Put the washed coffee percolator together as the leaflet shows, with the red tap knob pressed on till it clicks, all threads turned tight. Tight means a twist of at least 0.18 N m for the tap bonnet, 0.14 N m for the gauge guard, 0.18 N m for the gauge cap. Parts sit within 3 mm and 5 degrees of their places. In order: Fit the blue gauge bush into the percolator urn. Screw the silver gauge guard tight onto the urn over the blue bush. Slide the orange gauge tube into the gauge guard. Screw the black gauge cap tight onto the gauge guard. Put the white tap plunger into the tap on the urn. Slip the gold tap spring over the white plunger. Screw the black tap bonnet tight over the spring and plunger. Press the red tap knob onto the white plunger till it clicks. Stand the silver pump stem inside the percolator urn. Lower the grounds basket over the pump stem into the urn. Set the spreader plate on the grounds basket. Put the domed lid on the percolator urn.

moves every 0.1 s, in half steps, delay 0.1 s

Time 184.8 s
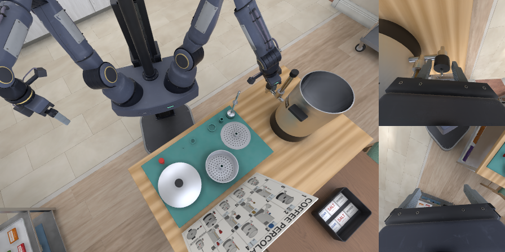C565 R371647328500600500591500458110e374581406 L594690390539591513468500595050e527581415

L500500500500500500460
L500500500500500500460
L498500500500500500460
L498498500498500500460
L498498500498500500490
L498500500500520500490
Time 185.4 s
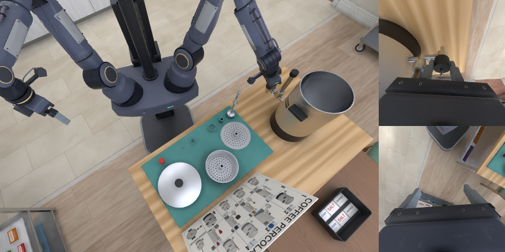C565 R371647328500600500591500458110e374581406 L594690390539591513468500595039e527581415

L498500500500548500490
L498500500498564500500
L498500500500564502500
L498500500500552502500
L498500500500546500500
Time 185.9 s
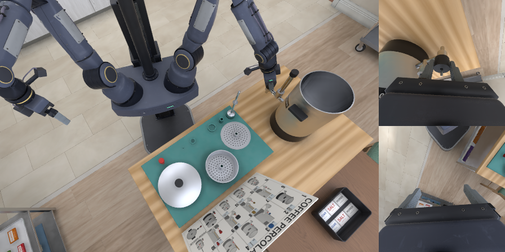C565 R371647328500600500591500458110e374581406 L594690390541591496509500600039e523580418

L498500500500544500500
L498500502500546500500
L498500502500546500500
L498500502500548500500
L498500502500550500500
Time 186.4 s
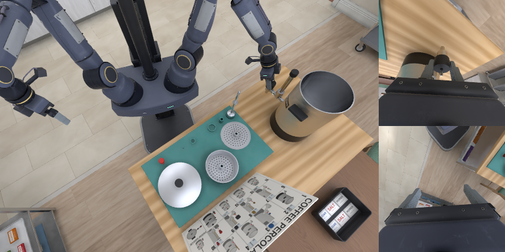C565 R371647328500600500591500458110e374581406 L594690390535591480550500587039e522580419

L498500502500550500500
L498500502500562500500
L498500502500580500500
L498500502500592500500
L500500502500600500500
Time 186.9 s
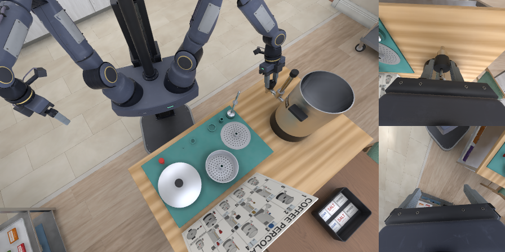C565 R371647328500600500591500458110e374581406 L594690390519591464589500546039e527582417

L500500502500604500500
L500500502500604500500e560534492
L500500502500602500500
L500500502500606500500
L500500502500580500500
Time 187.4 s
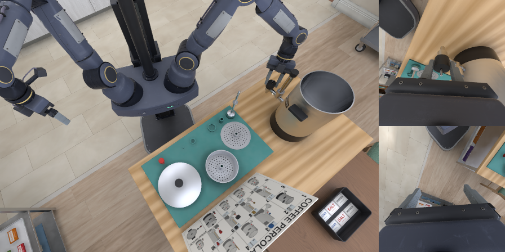C565 R371646328500600500591500458110e374581406 L594690390481591464588500453039e542590413

L502500502500540500500
hold
hold
hold
L500500500500500500500
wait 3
L500500500500500500511
hold
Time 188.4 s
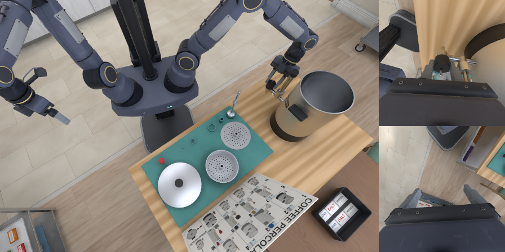C565 R371647328500600500591500458110e374581406 L594690390469591473566500425039e547593412

hold
hold
hold
hold
L498498502502484500500
L500498502502444500500
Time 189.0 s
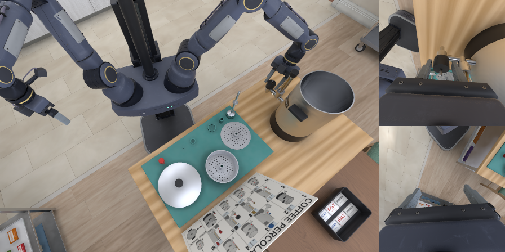C565 R371646328500600500591500458110e374581406 L594690389469591473566500425050e547593412

L500498502500410498500
L498498502500396498500
L496498502500396500500
L498498500500398500500
L500498500500398500500
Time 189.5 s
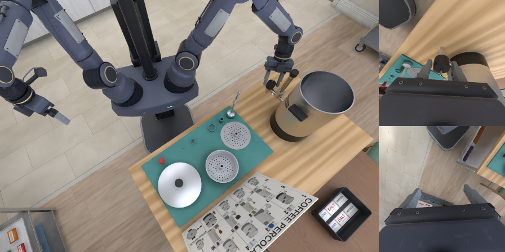C565 R371647328500600500591500458110e374581406 L594690390497591460600500492050e536586415

L498498502500406500500
L498498502500412500500
L500498500500426500500
L500498500500442500500
L500500500500450500500
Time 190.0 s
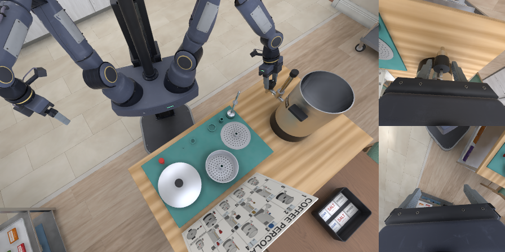C565 R371647328500600500591500458110e374581406 L594690390528591471572500570050e524580418

L498500500500452500500
L498500500500452500500
L500498500500452500500
L500498500498452502500
L500500500498454500500
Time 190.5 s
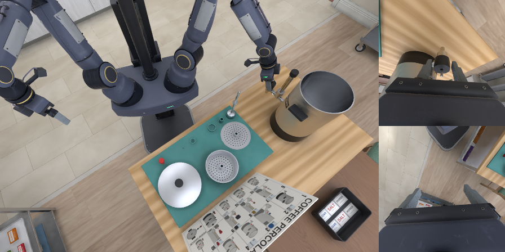C565 R371647328500600500591500458110e374581406 L594690390538591487534500594050e522580419

L500500502500450500500
L498498502500440500500
L500498502500432500500
L500500500500438500500
L500500500500464498500
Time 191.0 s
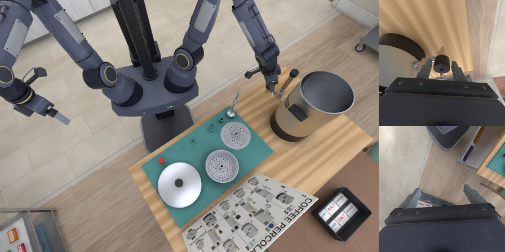C565 R371647328500600500591500458110e374581406 L594690390540592507483500599050e525581416

hold
L498498502500498500500
hold
hold
L500500502500500500460
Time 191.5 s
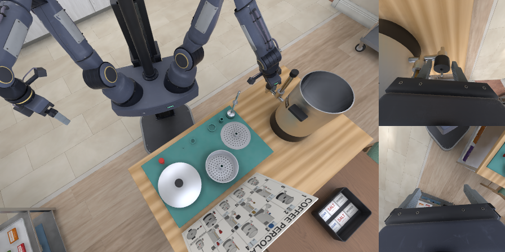C565 R371647328500600500591500458110e374581406 L594690390538591513467500595050e527581415

L500500502500500500460
L498498500500500500460
L498498500500500500460
hold
hold
L498498500500510500500
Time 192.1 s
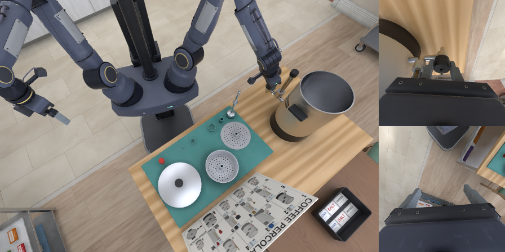C565 R371647328500600500591500458110e374581406 L594690390538591513467500595039e527581415

L498498500500536500500
L498498500500558500500
L498498500500564500500
L498500500500558502500
L498500500500550502500
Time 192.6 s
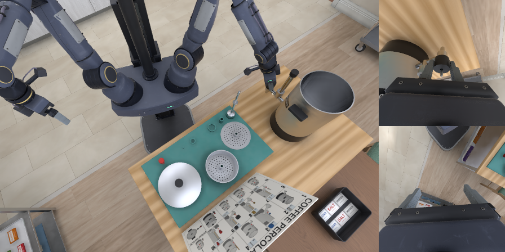C565 R371647328500600500591500458110e374581406 L594690390540591496509500600039e524580418

L498500500500546500500
L498500502500546500500
L498500502500548500500
L498500502500548500500
L498500502500548500500
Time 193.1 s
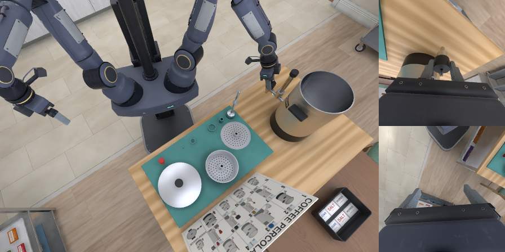C565 R371647328500600500591500458110e374581406 L594690390535591479551500586039e522580418

L498498502500550500500
L498498502500556500500
L498500502500572500500
L498500502500588500500
L498500502500596500500
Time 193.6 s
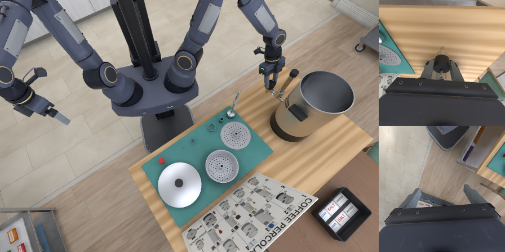C565 R371647328500600500591500458110e374581406 L594690390521591465586500551039e527581417

L500500502500600500500
L500500502500604500500
L500500502500606500500
L500500502502602500500e552534493
L500500502500594500500
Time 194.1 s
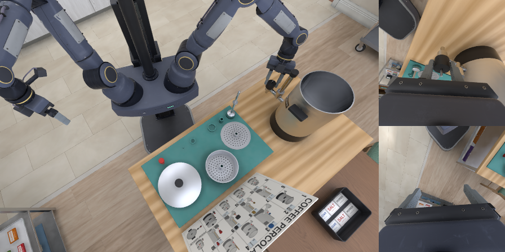C565 R371646328500600500591500458110e374581406 L594690390480591464588500452039e541589413

L500498502500556500500
L500498502502518500500
hold
hold
L500498504500500500511
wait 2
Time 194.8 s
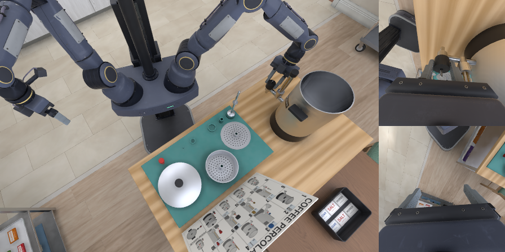C565 R371647328500600500591500458110e374580406 L594690390469591473566500425039e547593412

hold
hold
L500500502
L498500500502490500500
L498500500502452500500
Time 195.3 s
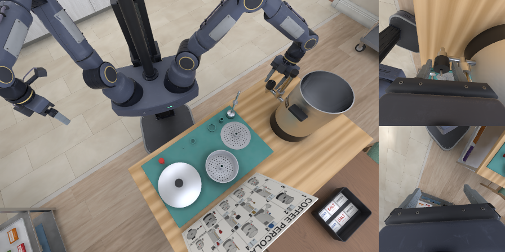C565 R371647328500600500591500458110e374580406 L594690390469591473566500425050e547593412

L498498500500414500500
L498496502500398498500
L498496502500396498500
L498498500500398500500
L498500500500398500500
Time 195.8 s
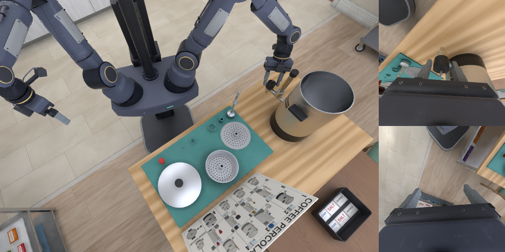C565 R371647328500600500591500458110e374580406 L594690390499592460600500498050e537586415

L498498500500402500500
L498498500500406500500
L500498500500424500500
L500498500500442500500
L500498500500450500500
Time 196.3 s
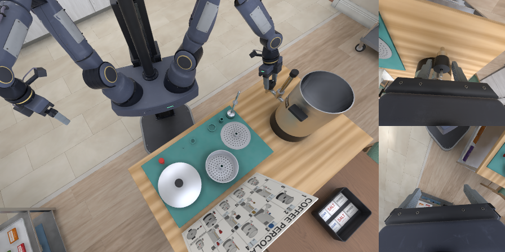C565 R371647328500600500591500458110e374580406 L594690390529592472570500572050e525580418

L498500500500452500500
L498500500500452500500
L500498500500452500500
L500498500498452500500
L500500502498452500500
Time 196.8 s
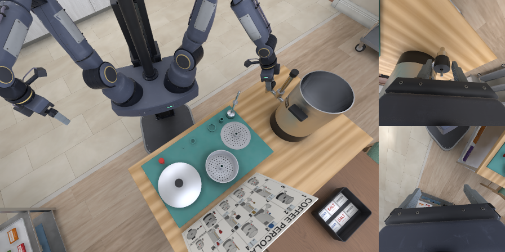C565 R371647328500600500591500458110e374580406 L594690390538592487532500595050e522579419

L498500502500450500500
L500498500500442500500
L502498502500434500500
L500500502500436500500
L500498500500458500500
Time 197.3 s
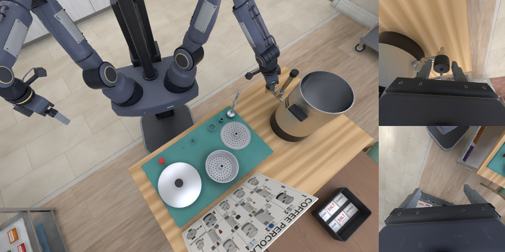C565 R371647328500600500591500458110e374580406 L594690390539592508480500598050e525580416

hold
hold
L498500502
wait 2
L498500502
hold
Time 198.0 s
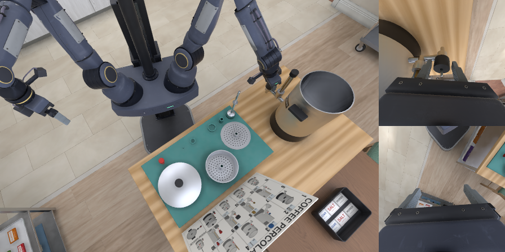C565 R371647328500600500591500458110e374580406 L594690390538592513468500595050e527581415

hold
hold
L500500500500500500460
L500500500500500500460
L498498502500500500460
L498498502
